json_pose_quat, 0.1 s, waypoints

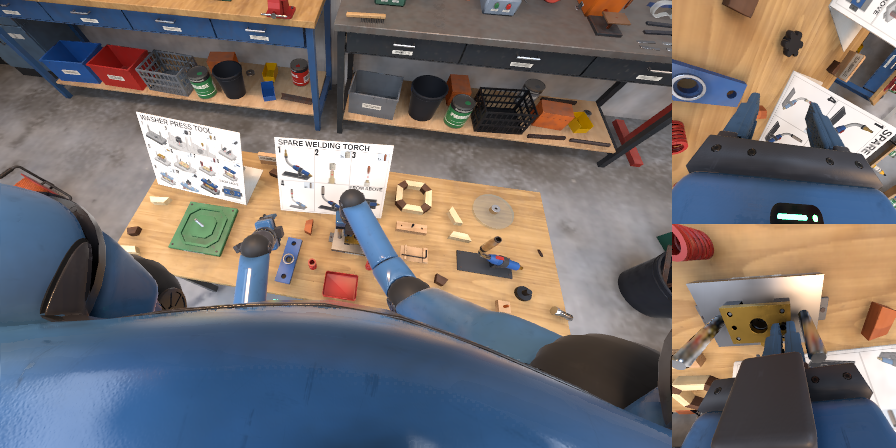R 477 28 63, 0 0 -100, -12 99 0, 9. L 421 282 137, 63 12 -77, 71 31 63, 65. Base. Camera 91 11 923, 43 7 -90, 17 -99 0
{"right": {"position": [0.477, 0.028, 0.063], "rotation": [0.001, -0.059, 0.998, 0.002], "gripper": 0.009}, "left": {"position": [0.421, 0.282, 0.137], "rotation": [0.238, 0.532, 0.775, 0.244], "gripper": 0.065}, "base": [0.000, 0.000, 0.000]}

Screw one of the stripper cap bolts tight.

{"right": {"position": [0.476, 0.024, 0.063], "rotation": [0.001, 0.168, 0.986, 0.002], "gripper": 0.000}, "left": {"position": [0.421, 0.281, 0.137], "rotation": [0.239, 0.533, 0.774, 0.244]}, "base": [0.000, 0.000, -0.001]}
